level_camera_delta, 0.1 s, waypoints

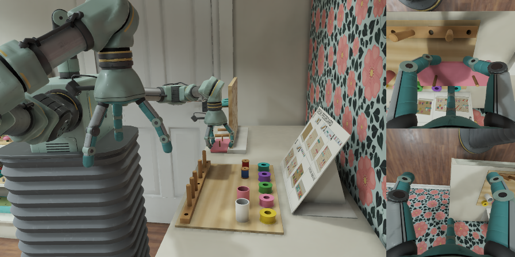R -139 179 549, 0 100 0, 61 0 79, 142, tips 0 -82 147, 71 41 147, -71 41 147. L 80 400 1193, 2 100 -1, -32 2 95, 66, tips 0 36 145, 29 -12 144, -49 -26 146. Base. Camera 530, -1 26 96, 100 5 0

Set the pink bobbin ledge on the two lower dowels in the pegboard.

R500500500500499500500t500500500i500500500 L492482592501500502485t500493498i488494498m527515495 B500499500
